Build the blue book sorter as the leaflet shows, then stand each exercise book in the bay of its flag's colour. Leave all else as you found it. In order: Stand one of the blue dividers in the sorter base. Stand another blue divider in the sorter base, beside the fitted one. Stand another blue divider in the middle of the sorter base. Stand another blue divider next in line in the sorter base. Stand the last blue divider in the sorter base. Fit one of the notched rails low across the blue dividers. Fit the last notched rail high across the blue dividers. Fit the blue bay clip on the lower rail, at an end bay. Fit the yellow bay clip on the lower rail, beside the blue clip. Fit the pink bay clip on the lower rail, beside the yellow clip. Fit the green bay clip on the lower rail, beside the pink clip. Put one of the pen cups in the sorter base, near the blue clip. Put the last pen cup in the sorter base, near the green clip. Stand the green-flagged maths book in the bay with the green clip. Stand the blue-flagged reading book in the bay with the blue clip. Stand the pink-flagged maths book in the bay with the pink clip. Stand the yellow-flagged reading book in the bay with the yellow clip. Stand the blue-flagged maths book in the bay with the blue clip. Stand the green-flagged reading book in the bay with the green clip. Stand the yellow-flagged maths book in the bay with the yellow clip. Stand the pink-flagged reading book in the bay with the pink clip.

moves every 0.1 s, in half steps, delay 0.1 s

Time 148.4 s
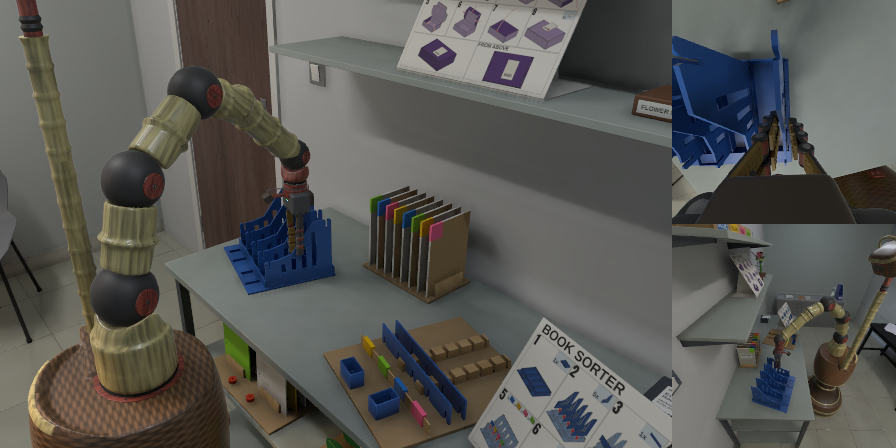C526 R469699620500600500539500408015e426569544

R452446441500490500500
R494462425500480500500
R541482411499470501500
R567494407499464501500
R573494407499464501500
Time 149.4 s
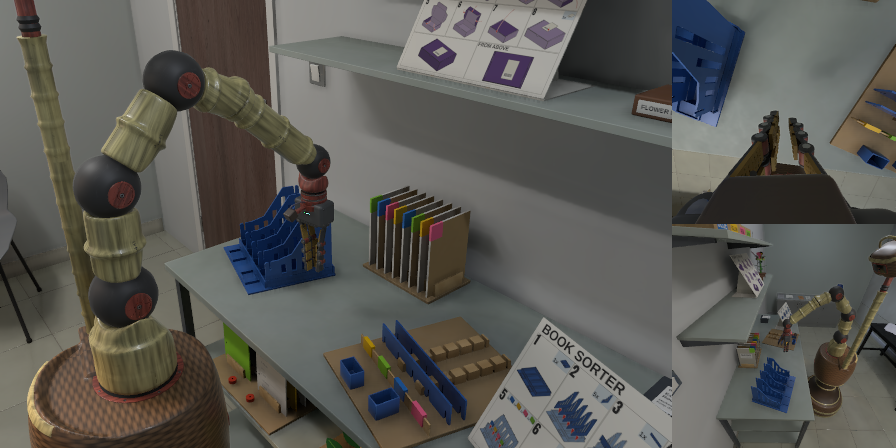C526 R489691576499600501581501442015e427559519

R571502406497464497500
R571504406497464497500
R571506406499462499500
R571506406499462499500
R571506406497462497500
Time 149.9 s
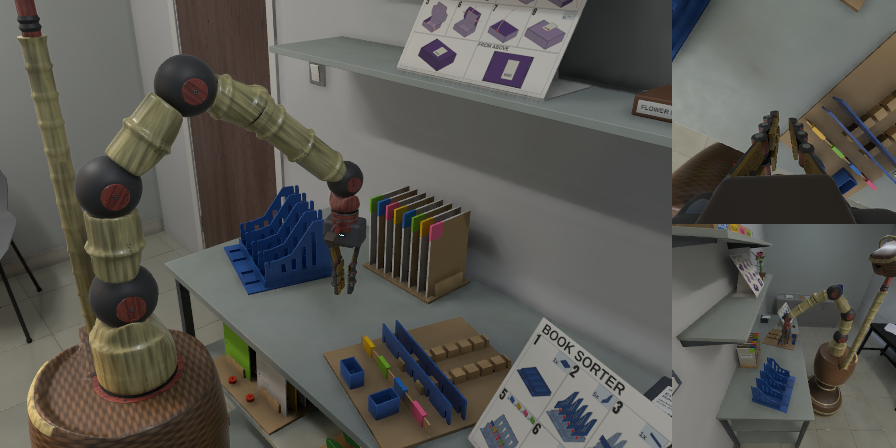C526 R506693554499600501595501469015e432560513

R571508406497464497500
R571510406497464497500
R571512406499464499500
R570516407499464499500
R571518409497464497500
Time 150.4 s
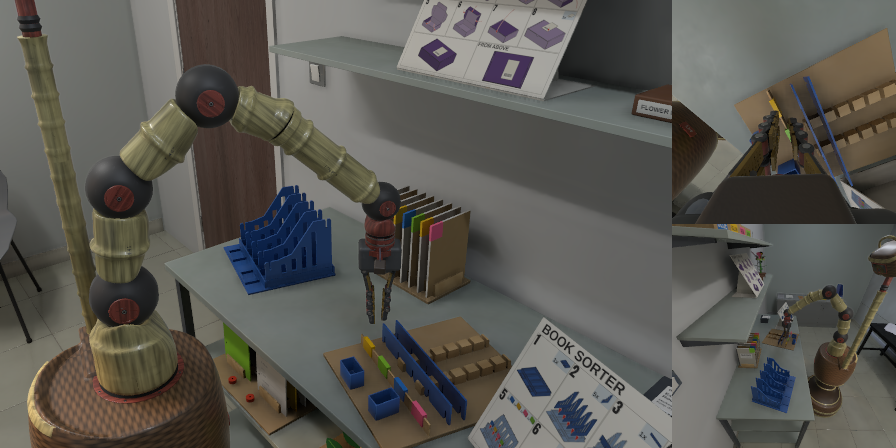C526 R527697528499600501600501506015e446564505

R571520409497464497500
R568520411499464499500
R562520417499468499500
R549522435497476497500
R533520456497482497500
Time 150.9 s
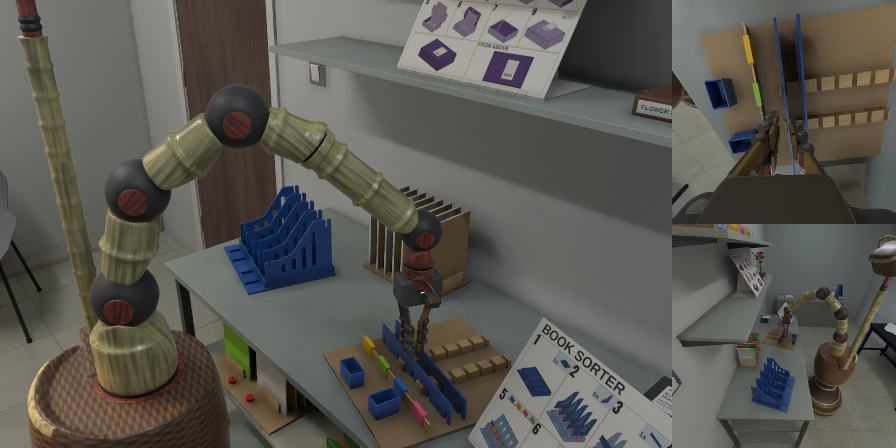C526 R542702508499600500594501533015e457570499

R518516478
R505510493
R500506500
hold
hold
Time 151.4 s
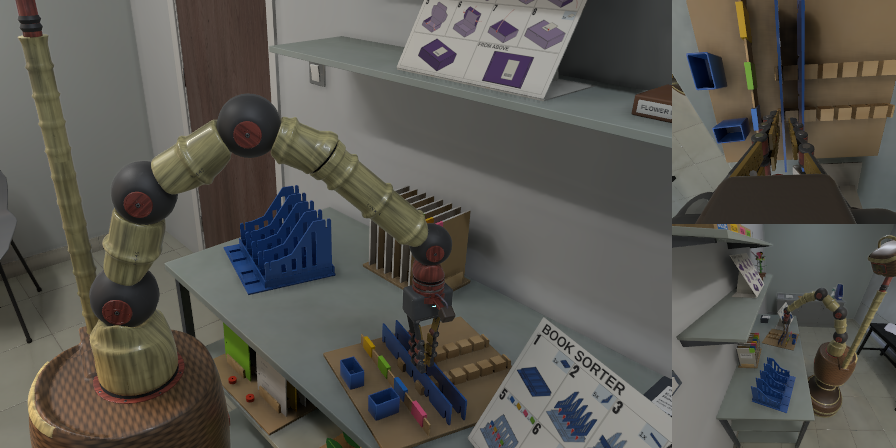C526 R546706504500600499592500538015e462574497

hold
hold
R496496501
R494496503
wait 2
R499496501
hold
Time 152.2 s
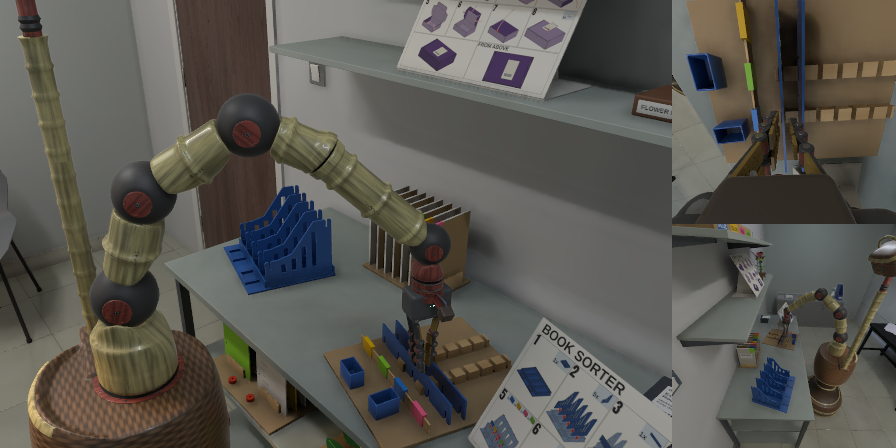C526 R546706504500600499592500538015e461573497

hold
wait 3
R496510501501498501500
R494526503
R496534501
R496534501
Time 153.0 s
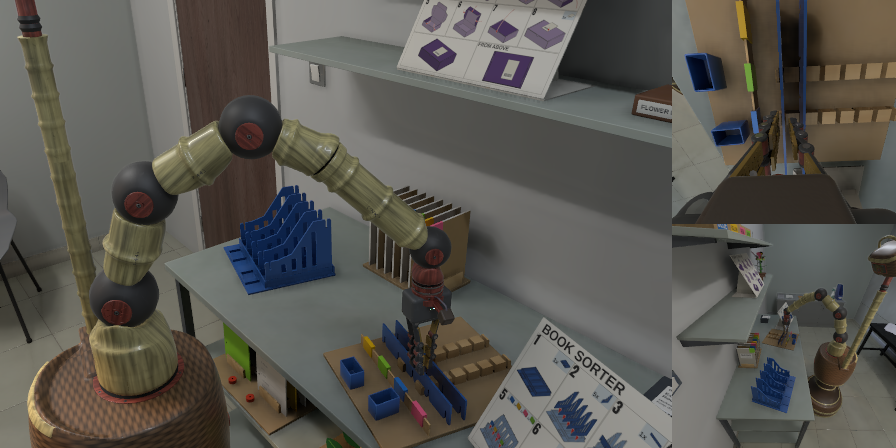C526 R545709504499600500592501539015e463575497

R496528501
R497520500500498500485
R499508499
R497502500
hold
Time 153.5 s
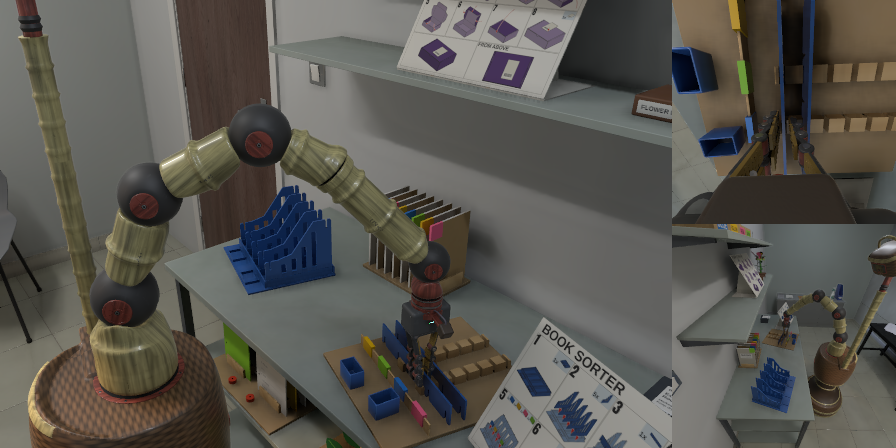C526 R545717504499600500592501540015e466578497

hold
hold
hold
hold
hold
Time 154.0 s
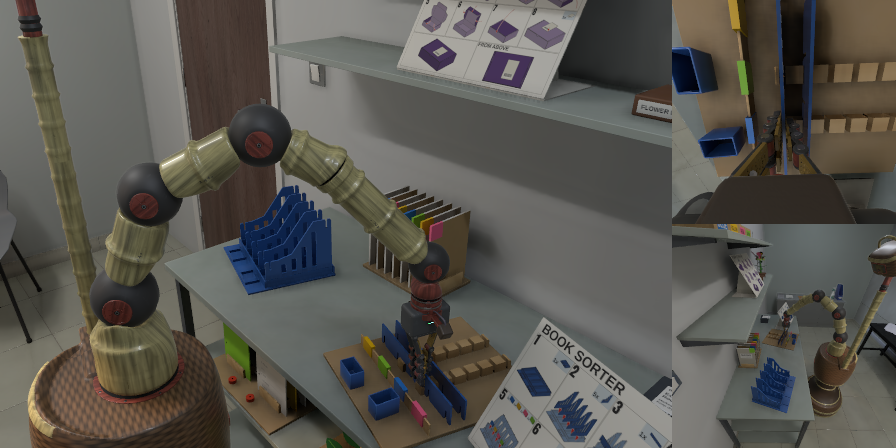C526 R545717504499600500592501540004e466578497

R497474500
R497448503
R489420512
R476412527500496500500
R458422549500492500500
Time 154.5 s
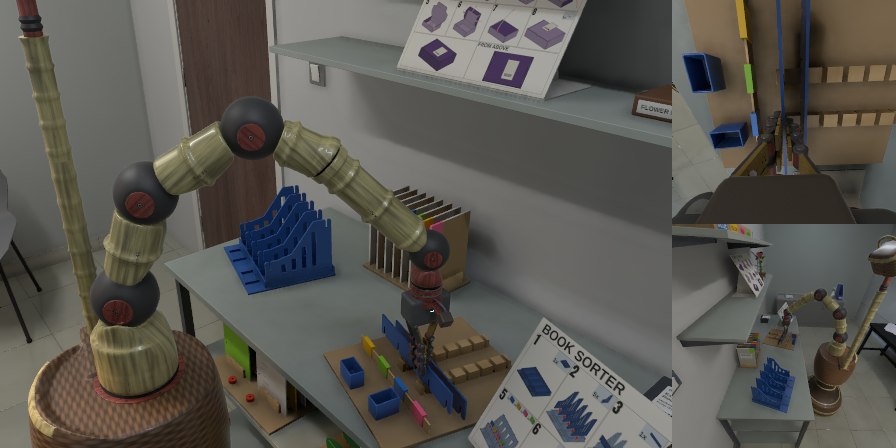C526 R545708505499600500592500540003e461573497

R443442568500492500500
R434462579501492501500
R431474581
R428482581
R425484581
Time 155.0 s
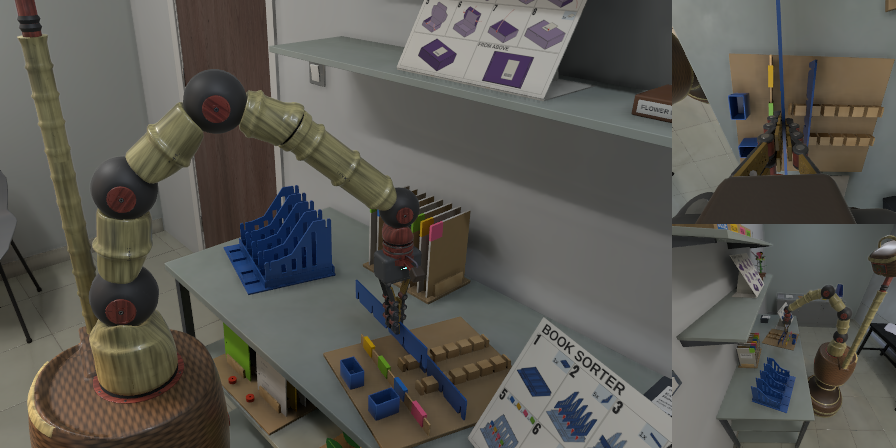C526 R528693525500600500589500545003e443562504

R424486580
R424486580
R425488581
R427488580
R427488580
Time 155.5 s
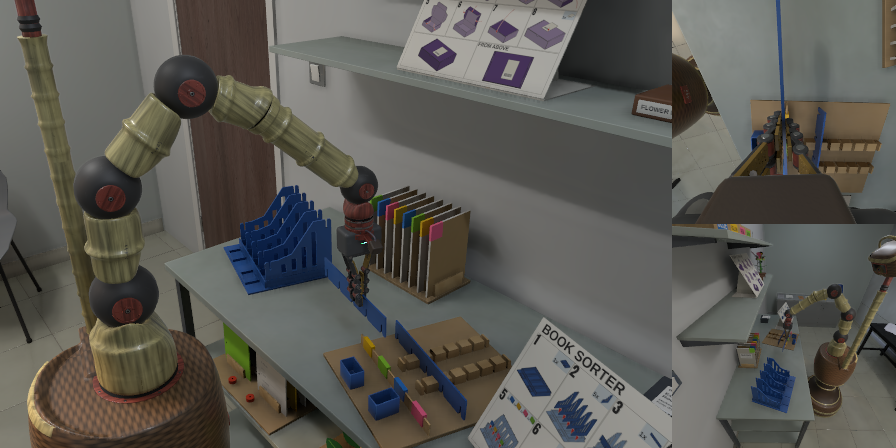C526 R510690544500600499589500545003e433559509

R427490580
R428490581
R429492583
R429494583
R431494584
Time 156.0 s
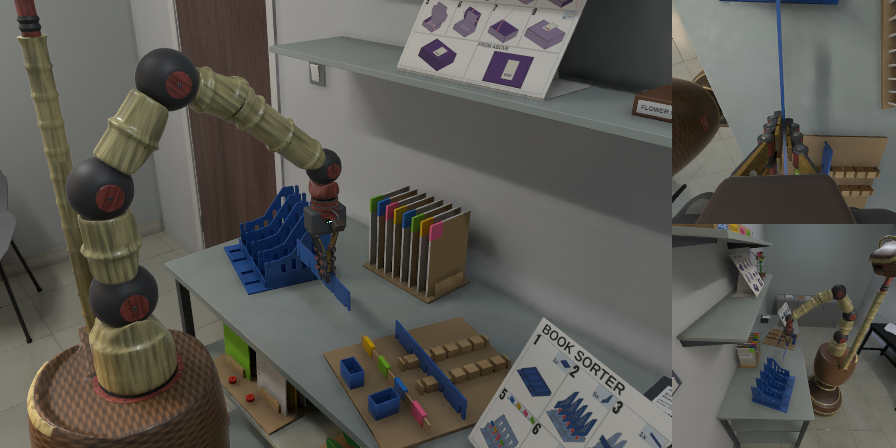C526 R491688566501600499589500545003e424557514

R432496583503502503500
R433498584
R435500586
R433500587501502501500
R433502587
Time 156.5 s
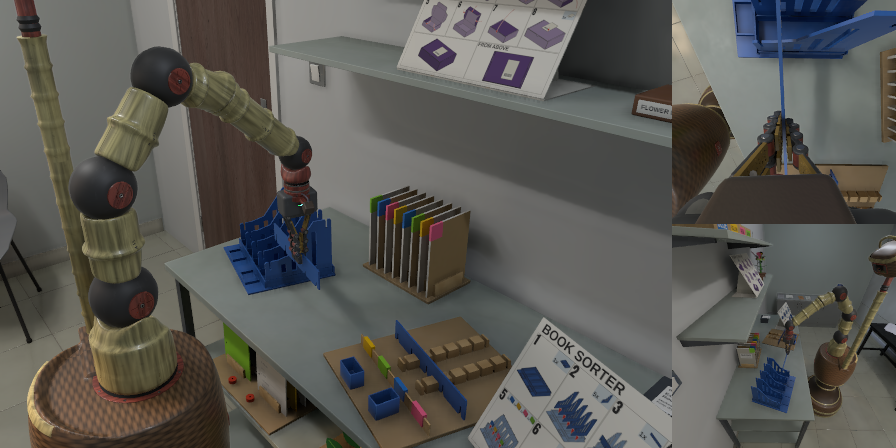C526 R474688589500600499590500545003e420558522

R437504589501504501500
R439504587
R437504589504502502500
R437504589504502502500
R437506589
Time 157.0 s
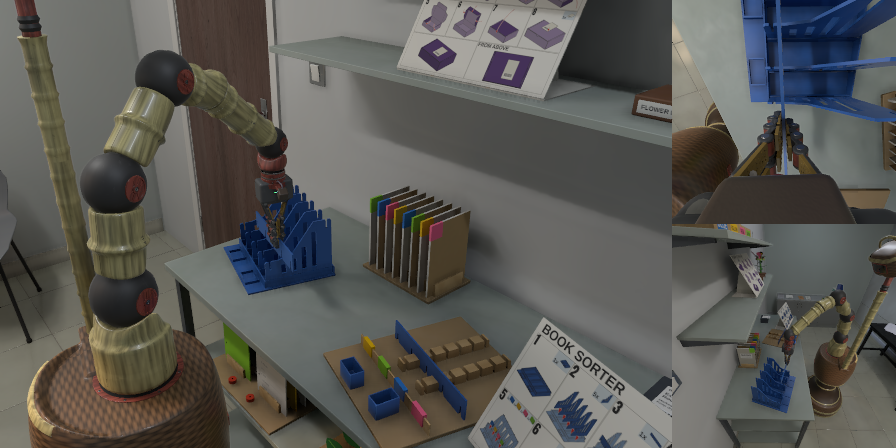C526 R457689613500600499591500542003e417562535

R440506586501504501500
R445506579
R460510560
R473514538503502500500
R486512518
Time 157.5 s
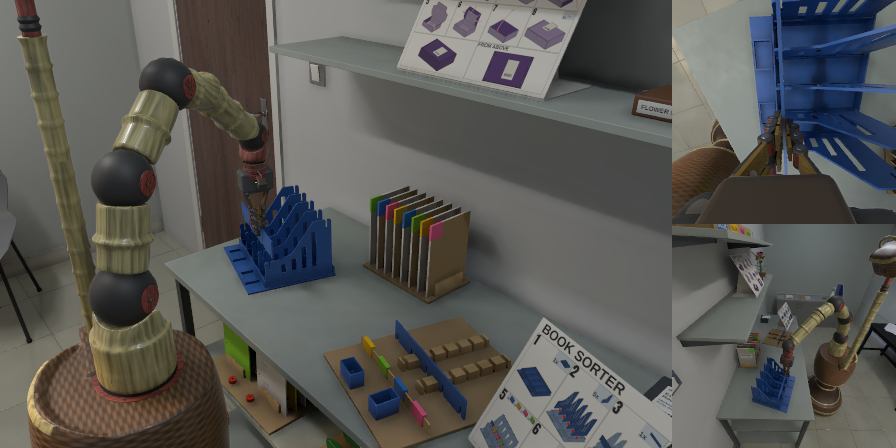C526 R442692635500600499591501541003e414568549

R496510504
R499504499501500501500
hold
hold
hold
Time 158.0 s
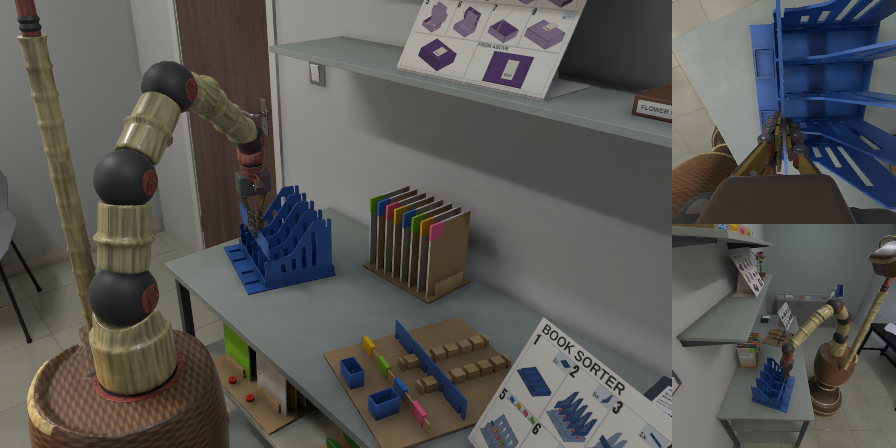C526 R440695637499600500592501540003e414570551

hold
R502496496
hold
R500496494
R499496496
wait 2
